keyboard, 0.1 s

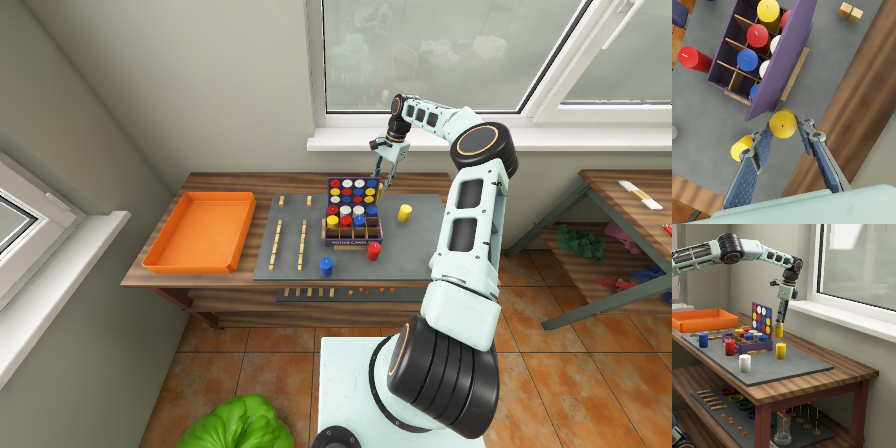R 169 583 661, -14 98 -11, -65 -1 76, 43. Base. Head 0 52. Camera 735, 0 78 62, 100 0 0

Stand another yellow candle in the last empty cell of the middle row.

> d12 r4 s9 e7 x4
